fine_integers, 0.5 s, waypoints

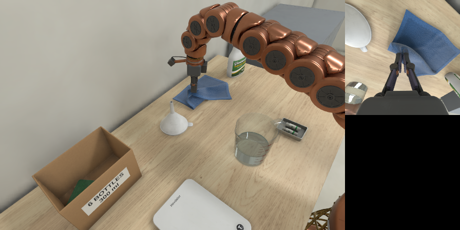R 776 -62 83, 5 0 -100, 51 -86 3, 4. Camera 335 492 611, 53 -49 -69, -74 -67 -9
77612,-6240,8279,30105,8255,808,391

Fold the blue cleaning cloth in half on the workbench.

80010,-6619,3973,28486,11915,1513,0
